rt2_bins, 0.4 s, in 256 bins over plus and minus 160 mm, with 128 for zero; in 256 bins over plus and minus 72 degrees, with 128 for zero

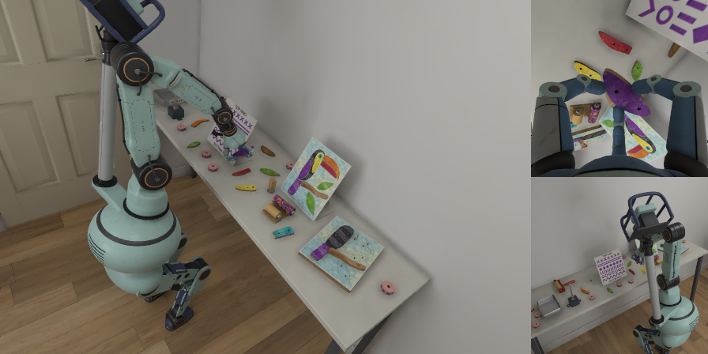R 328 -94 139, 44 -12 -89, 87 -21 45, 40, tips 0 -29 132, 25 13 133, -24 12 133. Base. Camera -536 -852 981, 63 45 -63, 67 -73 15

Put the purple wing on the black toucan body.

0 128 128 128 128 128 128 211 128 128 128 128 128 128 128 128 128 125 109 128
